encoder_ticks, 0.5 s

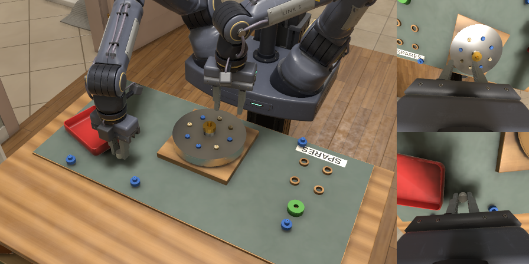R joints -9 53 2 62 -23 70 19, 608 -136 36, 0 0 -100, 0 100 0, 21. L joints -6 28 27 90 -30 78 -125, 451 88 160, 0 0 -100, 24 -97 -1, 44. Torso joints 498. Base. Camera 1171 414 822, -63 -36 -69, -49 87 -1
1948,2654,2073,2754,1787,2843,2264,21,1983,2370,2360,3067,1702,2940,625,44,498,0,0,2048

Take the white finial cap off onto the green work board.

1951,2663,2071,2765,1785,2822,2267,0,1969,2457,2434,3029,1643,2949,315,44,498,0,0,2048
